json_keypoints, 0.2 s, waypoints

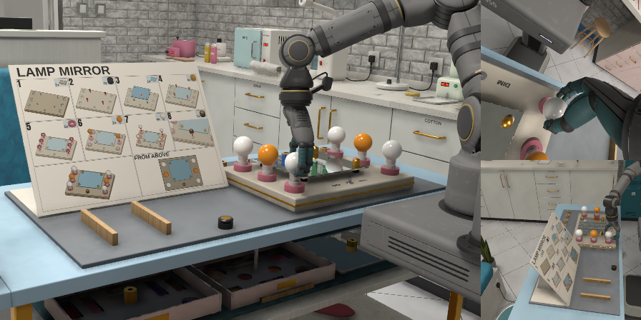R 359 190 943, 43 -16 -89, -83 32 -46, 48, tips 13 9 105, 20 70 106, 5 70 105. Base. Camera -549 951 1234, 80 -55 -24, -56 -83 4
{"arm": {"points": [307.2, 209.3, 1049.6, 387.0, 178.6, 958.8, 330.5, 200.7, 927.4], "thumb": [13.0, 9.0, 104.6], "index": [20.3, 69.6, 105.6], "middle": [5.3, 70.1, 105.5]}, "base": [0.0, 0.0, 0.000]}

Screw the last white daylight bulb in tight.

{"arm": {"points": [306.4, 172.4, 1049.7, 388.8, 196.0, 959.0, 330.0, 179.5, 927.3], "thumb": [12.9, 9.1, 104.6], "index": [20.3, 70.1, 105.5], "middle": [5.3, 70.0, 105.5]}, "base": [0.1, 0.1, 0.000]}
